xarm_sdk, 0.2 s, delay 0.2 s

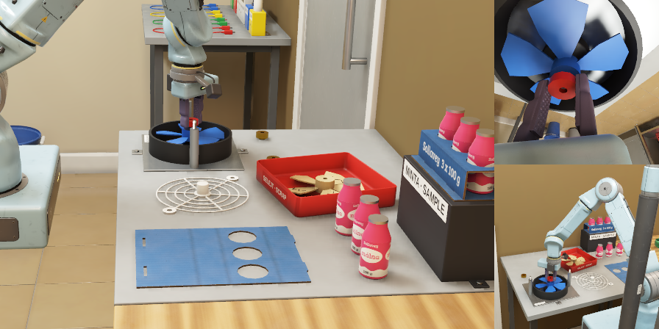R 438 242 74, 0 1 -100, -72 -69 0, 29. Base. Camera 319 -1387 572, 14 93 -34, 99 -14 4
arm.set_servo_cartesian([438.0, 241.8, 73.6, -179.9, 0.4, -46.3])
arm.set_gripper_position(340)
base.move(0.0, 0.0, 0.0)

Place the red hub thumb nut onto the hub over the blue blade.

arm.set_servo_cartesian([434.9, 254.1, 71.5, -180.5, -0.2, -99.2])
arm.set_gripper_position(283)
